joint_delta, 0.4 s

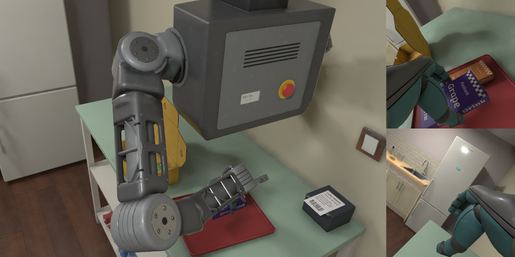R joints 58 15 -78 129 0 -97 74, 422 97 421, 44 18 -88, 85 22 48, 66, tips 16 6 124, 21 87 125, 4 87 125, -13 87 122. L joints -51 20 -60 116 -72 -56 82, 30 -23 84, 0 -14 -99, -100 3 0, 58, tips 15 -7 125, 21 -80 125, 4 -81 126, -12 -81 122. Torso joints 664. Base. Camera -599 487 865, 73 -43 -53, -48 -87 5

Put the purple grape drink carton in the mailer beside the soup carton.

R500499501500501499500501t500500500i500500500m500500500r500500500 L523615594639671512418485t500497500i500503500m500501500r500500500 B500500500
